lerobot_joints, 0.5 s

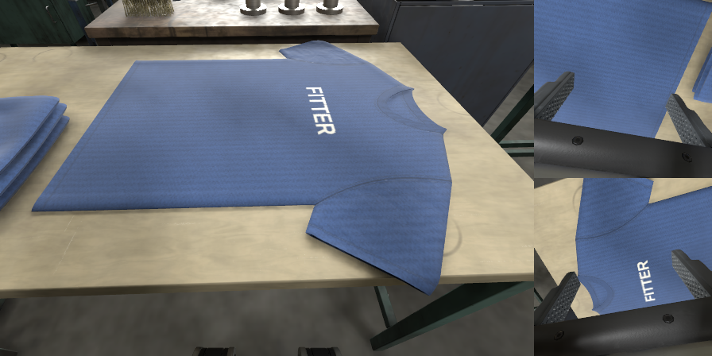R joints 150 31 -117 92 -41 99 -129, 375 -149 1068, 0 0 -100, 0 100 0, 110. L joints 138 25 -119 73 -49 98 -140, 471 164 1039, 0 0 -100, 0 100 0, 110. Torso joints 241. Base. Head 0 49. Camera 118 0 1111, 66 0 -75, 0 -100 0
{"right_j1.pos": 150.2, "right_j2.pos": 31.4, "right_j3.pos": -117.5, "right_j4.pos": 91.7, "right_j5.pos": -41.0, "right_j6.pos": 98.7, "right_j7.pos": -128.6, "right_grip.pos": 100, "left_j1.pos": 137.7, "left_j2.pos": 25.3, "left_j3.pos": -119.0, "left_j4.pos": 72.9, "left_j5.pos": -48.6, "left_j6.pos": 98.4, "left_j7.pos": -140.3, "left_grip.pos": 100, "t1.pos": 240.7, "forward.pos": 0.0, "left.pos": 0.0, "turn_left.pos": 0.0, "pan.pos": 0.0, "tilt.pos": 48.7}

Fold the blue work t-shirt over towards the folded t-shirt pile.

{"right_j1.pos": 150.4, "right_j2.pos": 31.7, "right_j3.pos": -117.4, "right_j4.pos": 92.0, "right_j5.pos": -41.0, "right_j6.pos": 98.7, "right_j7.pos": -128.5, "right_grip.pos": 100, "left_j1.pos": 137.5, "left_j2.pos": 24.9, "left_j3.pos": -118.9, "left_j4.pos": 72.6, "left_j5.pos": -48.6, "left_j6.pos": 98.4, "left_j7.pos": -140.2, "left_grip.pos": 100, "t1.pos": 240.7, "forward.pos": 0.0, "left.pos": 0.0, "turn_left.pos": 1.1, "pan.pos": 0.0, "tilt.pos": 48.7}
